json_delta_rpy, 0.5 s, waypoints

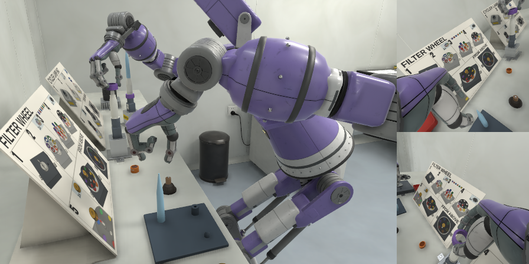R 528 -39 247, -21 25 -95, 74 67 1, 29, tips 15 23 125, 23 68 125, 6 68 125, -10 42 56. L 376 355 178, -5 -19 -98, -97 26 0, 23, tips 15 -21 124, 15 -73 125, 6 -43 74, -10 -40 66. Base. Camera 335 871 423, -8 -93 -36, -100 9 0

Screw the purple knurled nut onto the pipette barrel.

{"right": {"position": {"x": 0.8, "y": -0.8, "z": -34.6}, "rotation": {"roll": 0.3, "pitch": -0.2, "yaw": 0.0}, "grip": 0.15, "thumb": {"thumb_x": 1.0, "thumb_y": 11.9, "thumb_z": -2.3}, "index": {"index_x": -0.8, "index_y": -6.2, "index_z": -1.4}, "middle": {"middle_x": -0.1, "middle_y": -5.4, "middle_z": -1.6}, "ring": {"ring_x": 0.0, "ring_y": 0.0, "ring_z": -0.1}}, "left": {"position": {"x": 0.0, "y": -0.2, "z": 0.1}, "thumb": {"thumb_x": 0.1, "thumb_y": 0.2, "thumb_z": 0.0}, "index": {"index_x": -0.1, "index_y": 0.9, "index_z": -0.1}, "middle": {"middle_x": -0.3, "middle_y": -0.7, "middle_z": -0.1}, "ring": {"ring_x": -0.3, "ring_y": -0.1, "ring_z": -0.4}}, "base": {"forward": -0.1, "left": -0.1, "turn_left": 0.0}}
